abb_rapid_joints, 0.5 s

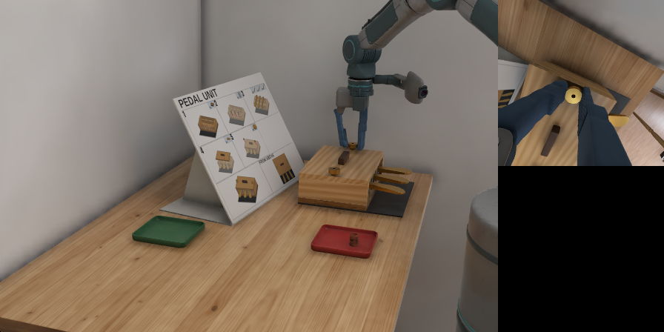R joints -45 58 65 -1 57 -146, 531 493 95, 0 -2 -100, 20 -98 2, 24. Torso joints 253. Base. Camera -1160 123 561, 89 35 -30, 38 -93 2
MoveAbsJ [-44.9,58.3,65.0,-1.2,57.1,-146.3], vmax, fine, tool0;
g_MoveTo 24.2;
Set_torso [252.8];
Set_base [0.0,0.0,0.0];

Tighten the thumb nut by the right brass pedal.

MoveAbsJ [-45.7,57.7,66.5,-1.0,56.2,-89.9], vmax, fine, tool0;
g_MoveTo 20.5;
Set_base [-0.1,0.0,0.0];
